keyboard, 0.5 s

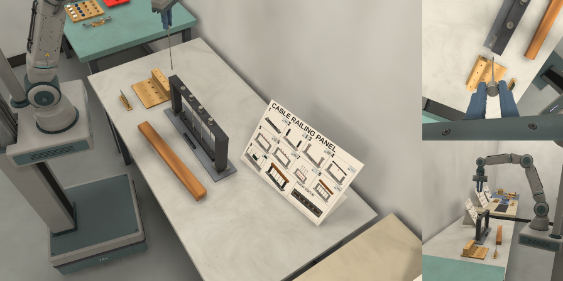R -169 753 1201, 0 100 0, -46 0 -89, 16. Base. Camera 1220, 0 77 63, 100 0 0

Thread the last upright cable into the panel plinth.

> d37 f6 s72 q31 x9
